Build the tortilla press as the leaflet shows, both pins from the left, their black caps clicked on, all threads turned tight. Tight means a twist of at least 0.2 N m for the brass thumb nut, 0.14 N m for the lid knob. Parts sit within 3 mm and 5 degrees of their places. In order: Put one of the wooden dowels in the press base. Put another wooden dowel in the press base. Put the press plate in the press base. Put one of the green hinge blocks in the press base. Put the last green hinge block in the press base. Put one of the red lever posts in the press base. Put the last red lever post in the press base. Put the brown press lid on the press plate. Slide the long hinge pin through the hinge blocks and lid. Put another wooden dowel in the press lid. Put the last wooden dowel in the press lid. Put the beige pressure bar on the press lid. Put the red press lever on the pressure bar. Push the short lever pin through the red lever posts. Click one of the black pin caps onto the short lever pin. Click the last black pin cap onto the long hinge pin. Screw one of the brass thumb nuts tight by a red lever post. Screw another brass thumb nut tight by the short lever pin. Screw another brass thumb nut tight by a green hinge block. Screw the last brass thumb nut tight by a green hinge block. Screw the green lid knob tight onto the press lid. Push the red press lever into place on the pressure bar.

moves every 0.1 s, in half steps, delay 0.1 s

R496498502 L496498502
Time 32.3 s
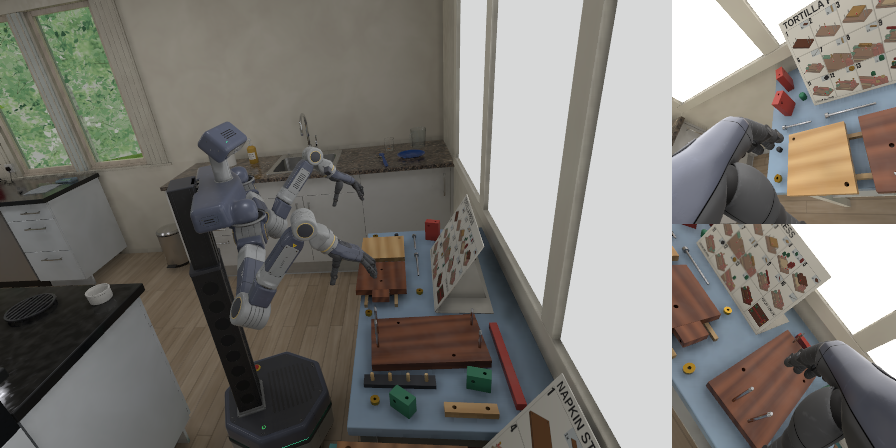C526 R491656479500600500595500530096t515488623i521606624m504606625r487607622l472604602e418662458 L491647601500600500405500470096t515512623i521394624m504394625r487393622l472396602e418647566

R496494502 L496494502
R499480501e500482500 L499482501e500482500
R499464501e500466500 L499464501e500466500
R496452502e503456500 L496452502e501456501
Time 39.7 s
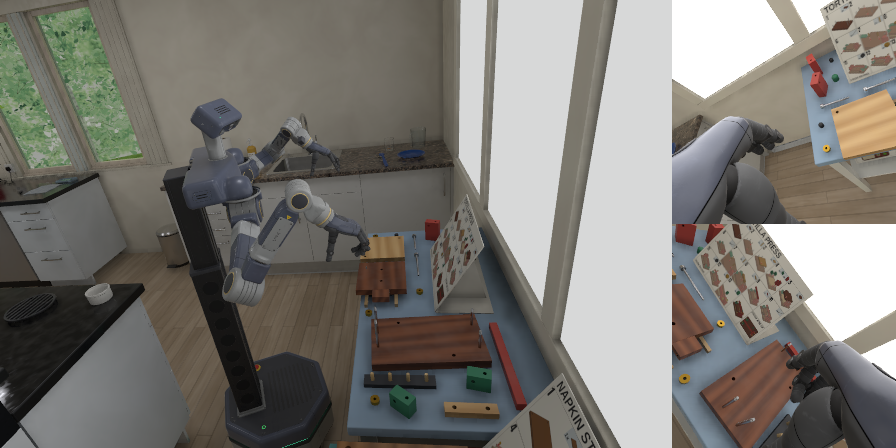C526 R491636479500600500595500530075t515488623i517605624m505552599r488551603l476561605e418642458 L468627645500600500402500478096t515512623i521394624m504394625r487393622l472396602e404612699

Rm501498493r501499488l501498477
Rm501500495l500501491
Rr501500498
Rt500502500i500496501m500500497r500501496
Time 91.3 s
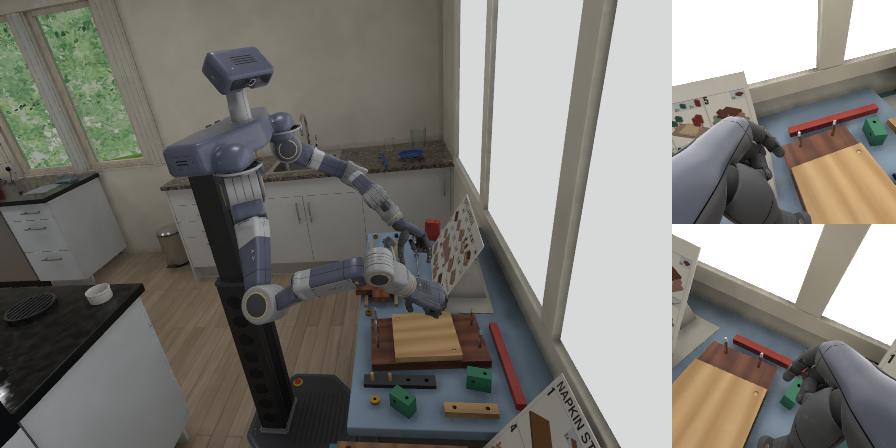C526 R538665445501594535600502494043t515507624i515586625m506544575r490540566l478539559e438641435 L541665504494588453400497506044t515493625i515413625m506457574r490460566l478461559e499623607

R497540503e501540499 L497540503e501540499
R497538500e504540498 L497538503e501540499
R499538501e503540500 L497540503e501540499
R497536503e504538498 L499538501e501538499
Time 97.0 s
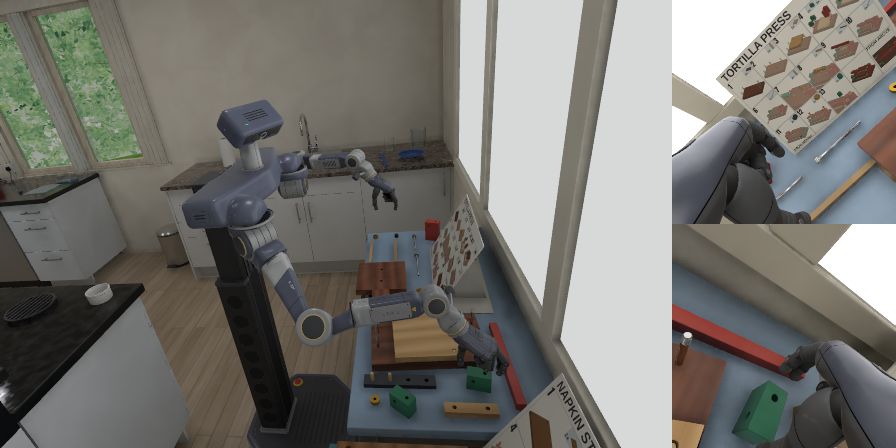C526 R569704432500600500594500467079t515500624i524594626m507593626r490540566l479539560e466661433 L529663609500600500405500530044t515493625i515413625m506457574r490460566l478461559e437617658

hold
L496500499
hold
R497500497
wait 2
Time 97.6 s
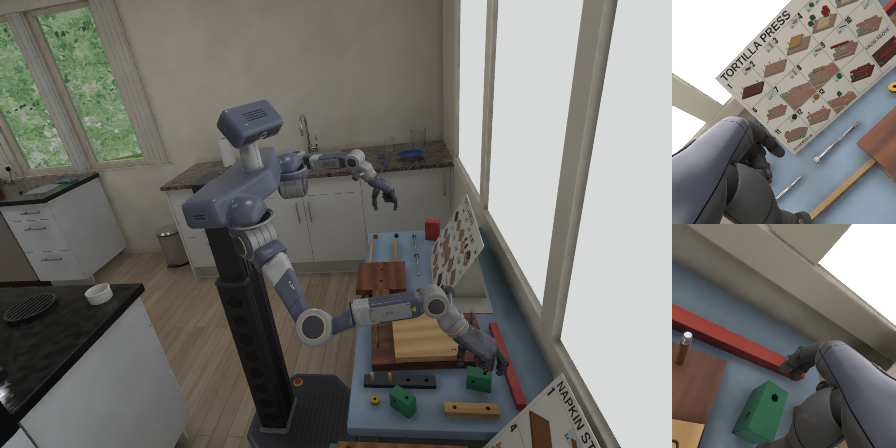C526 R569705432500600500594500467079t515500624i524594626m507593626r490540566l479539560e466661433 L529663609500600500405500530044t515493625i515413625m506457574r490460566l478461559e437617658

R497514500
R497528500t500504500i500497500m500496500
R497534500t500505500i500496500m500495500 L499498499
R497530500t500505500
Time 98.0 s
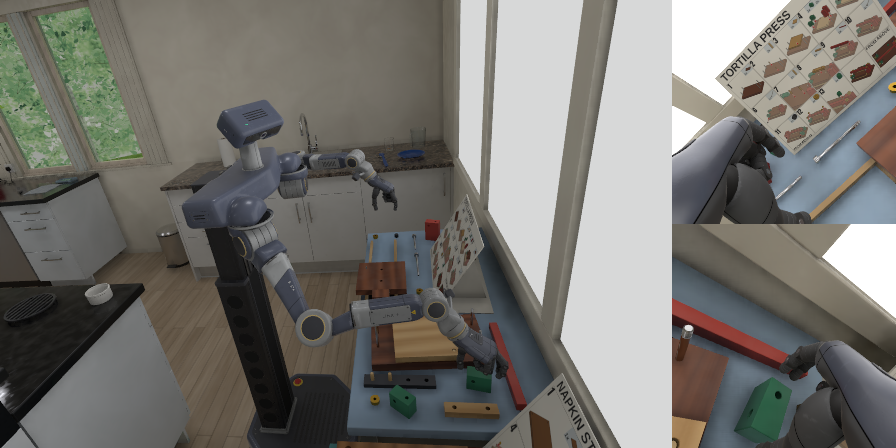C526 R569709432500600500594500467075t515502624i524592626m507591626r490540566l479539560e466663434 L529663609500600500405500530044t515493625i515413625m506457574r490460566l478461559e437617658

R497518500t500505500i500496500m500495500
Rt500505500i500496500m500495500
Rt500505500m500495500
Rt500505500i500496500m500495500
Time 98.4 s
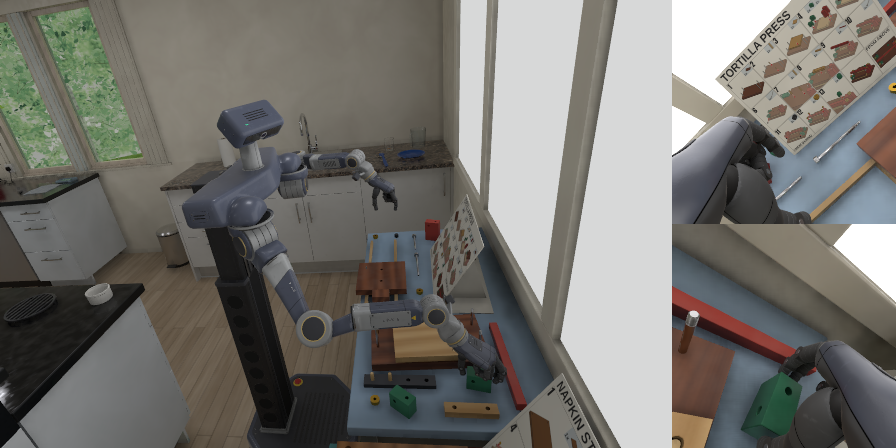C526 R569712432500600500594500467063t515508624i523587626m506585626r490540566l479539560e466664435 L529663609500600500405500530044t515493625i515413625m506457574r490460566l478461559e437617658

Rt500504500i500496500m500495500
Rt500499500i500496500m500500499
Ri500496500
Rt500504500i500499500m500497499
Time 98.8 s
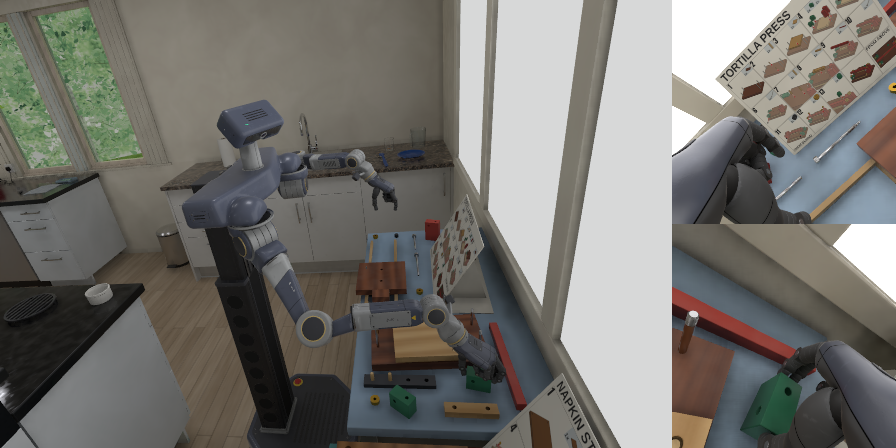C526 R569712432500600500594500467060t515509624i524584626m506584626r490540566l479539560e466664435 L529663609500600500405500530044t515493625i515413625m506457574r490460566l478461559e437617658

Rt500514499i500497499m500493499r500500498l500500498
R499496499t501522498i499493500m500490499r500500497l501500497
R499480499t501522497i499491499m500490498
R497464500t501522497i499490499m499488498r500500497l501501497
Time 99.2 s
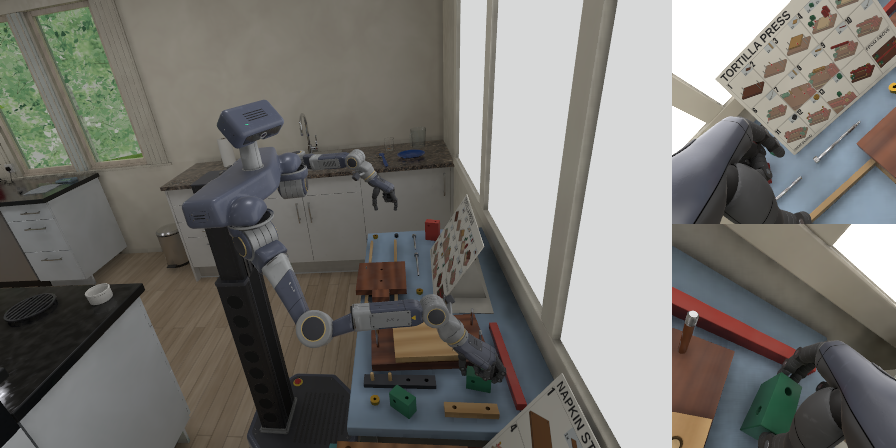C526 R569712432500600500594500467058t515511624i524583625m507583625r490540565l479539558e466664435 L529663609500600500405500530044t515493625i515413625m506457574r490460566l478461559e437617658

R497458500t501521497i499489499r500500497e503482489
R497462500l500500498
R497476500m500488498r500500497l500500498
hold
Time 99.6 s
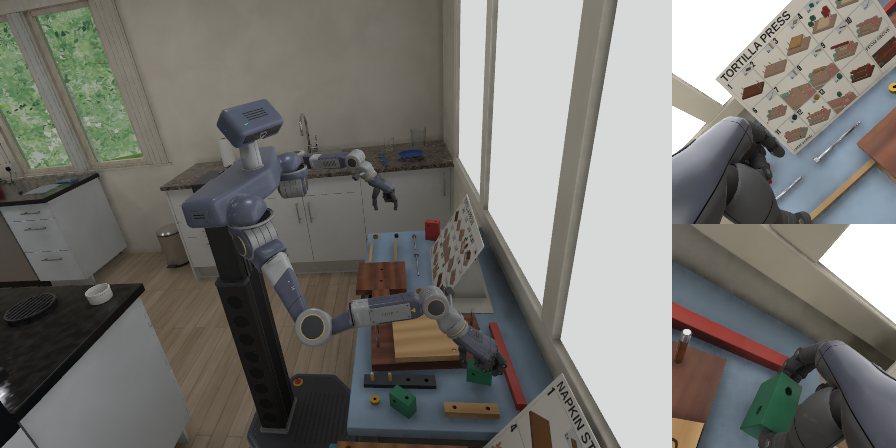C526 R569704432500600500594500467057t516511624i523583625m506583625r490540561l479540555e466661433 L529663609500600500405500530044t515493625i515413625m506457574r490460566l478461559e437617658

Rr500501497l500501498
R500498500
R499494501
R499480513500498500500i500490499r500501498l500501498
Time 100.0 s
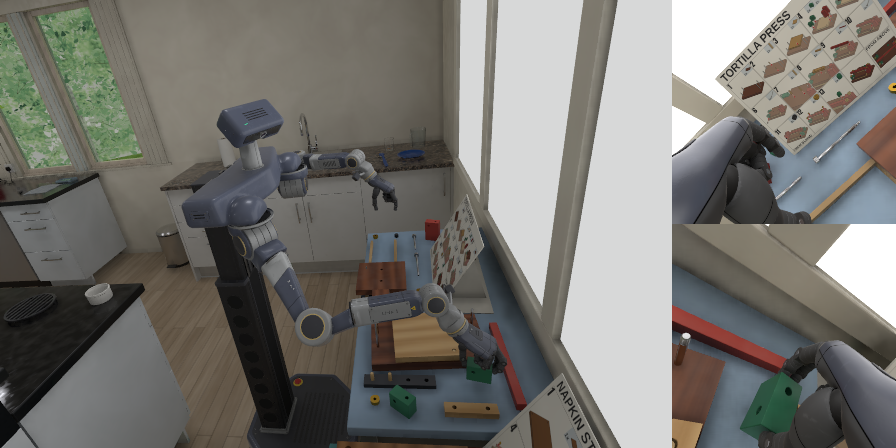C526 R569703432500600500594500467057t516511624i523583625m506583625r490541558l479540553e466661433 L529663609500600500405500530044t515493625i515413625m506457574r490460566l478461559e437617658

R501462528500496500500
R504440545499492499500
R504426554499492499500t500521497r499501499
R506418558500492500500
